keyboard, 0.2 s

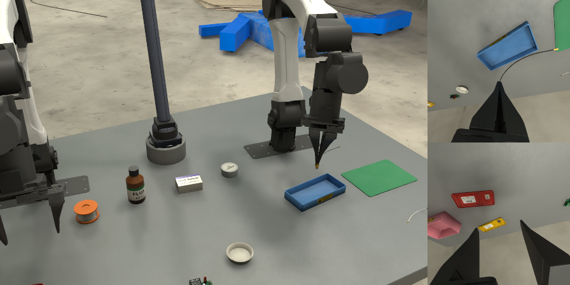R -289 470 518, 14 92 -37, 94 -1 34, 75. L 216 488 761, -9 93 -36, 97 0 -23, 1. Camera 593, 0 51 86, 100 0 0

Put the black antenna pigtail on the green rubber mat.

L> d1 x1
